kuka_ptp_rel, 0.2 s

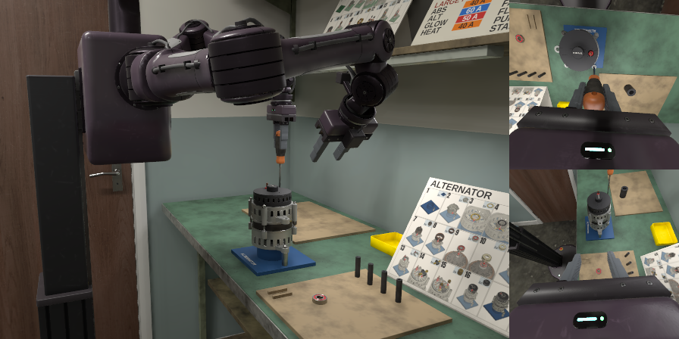R joints 93 81 -83 105 -77 43 33, 431 -271 366, 0 71 -71, 100 0 0, 50. L joints 124 23 -119 92 -74 30 154, 514 111 344, 0 0 -100, 3 100 0, 32. Torso joints 887. Base. Camera -87 -1055 494, 40 90 -17, 91 -40 0

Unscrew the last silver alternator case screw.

R: PTP_REL {A1 -0.11, A2 0.12, A3 -0.06, A4 0.14, A5 0.20, A6 -0.06, A7 0.02}
L: PTP_REL {A1 1.29, A2 0.09, A3 -0.71, A4 1.02, A5 1.00, A6 0.33, A7 -0.60}
L: GRIP(23.2)
SET_torso({t1 1.2})
